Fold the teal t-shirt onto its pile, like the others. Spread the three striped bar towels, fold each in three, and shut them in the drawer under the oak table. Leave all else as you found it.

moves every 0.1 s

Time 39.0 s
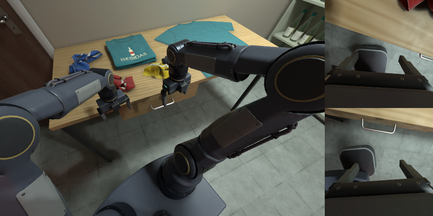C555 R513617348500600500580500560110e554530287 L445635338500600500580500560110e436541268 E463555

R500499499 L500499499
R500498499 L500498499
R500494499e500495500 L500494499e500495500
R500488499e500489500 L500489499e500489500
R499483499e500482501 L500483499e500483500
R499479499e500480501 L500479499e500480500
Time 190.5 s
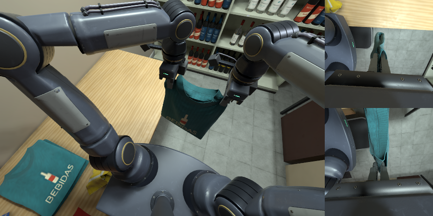C560 R553597313500600500538500593006e575526239 L507597332500600500538500592007e435533302 E520560

R506499498 L503499491500495500500
R503499499501498499500 L501499496
hold
R499499499500500500500
hold
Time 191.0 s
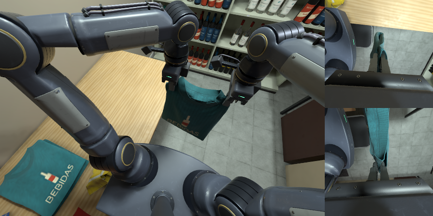C560 R555597313500600500534500594006e575527238 L508597330500600500534500594007e436532301 E520560

hold
hold
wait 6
E495500
E474500
E446500
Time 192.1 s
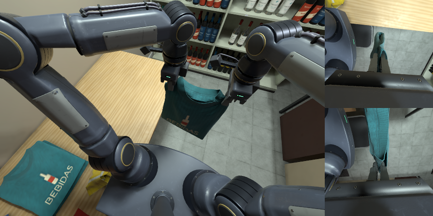C560 R553597314500600500532500595006e575527240 L506597330500600500532500595007e434532300 E519560

E425500
E425500
E446500
hold
hold
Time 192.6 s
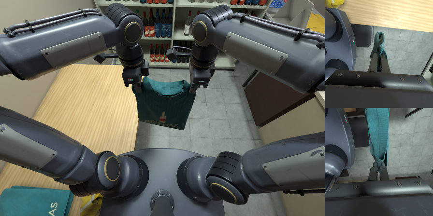C560 R526597327500600500501500600006e570527264 L476597328500600500501500600007e417532277 E501560

hold
hold
hold
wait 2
B500501503
B500502509
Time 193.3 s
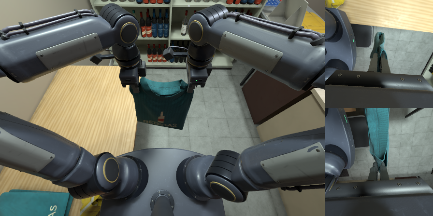C560 R524597327500600500500500600006e569527264 L474597327499600500500500600007e416532276 E500560

B499504517
B499506525
B498507532
B498509539
B498510544
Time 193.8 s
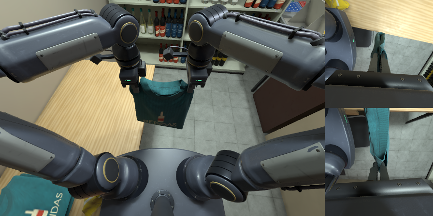C560 R524597327500600500500500600006e570527263 L474597327499600500500500600007e417532277 E500560

B498512551
B497513557
B497514563
B497515568
B497516573
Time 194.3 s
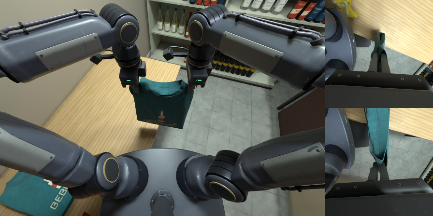C560 R524597327500600500500500600006e571527263 L474597327500600500500500600007e418532278 E500560

B496518576
B495518580
B495519584
B496519585
B496520587
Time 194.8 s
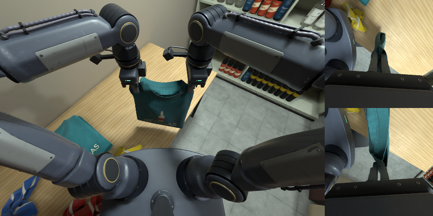C560 R524597327500600500500500600006e571527262 L474597327500600500500500600007e419532278 E500560

B495520587
B495520588
B495520591
B495520589
B495520588
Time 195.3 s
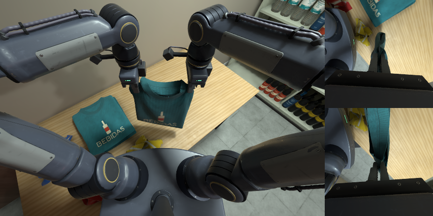C560 R524597327500600500500500600006e571527262 L474597327500600500500500600007e419532278 E500560

B495519584
B495519584
B496518580
B496517578
B496517575
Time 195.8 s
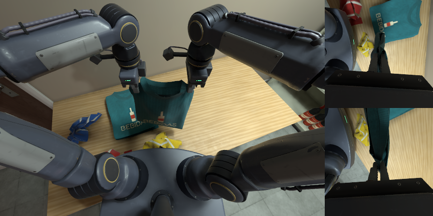C560 R524597327500600500500500600006e571527262 L474597327500600500500500600007e418532278 E500560

B497516569
B497514563
B497513558
B497512553
B498511547
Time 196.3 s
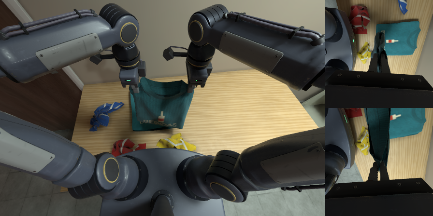C560 R524597327500600500500500600006e570527263 L474597327500600500500500600007e418532277 E500560

B498509540
B499508533
B499506527
B499504519
B499502512
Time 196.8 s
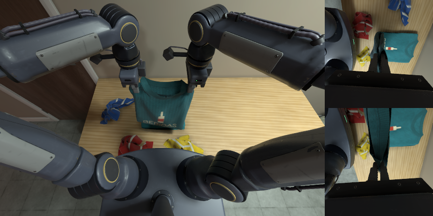C560 R524597327500600500500500600006e570527264 L475597327500600500500500600007e417532276 E500560

hold
hold
hold
hold
hold
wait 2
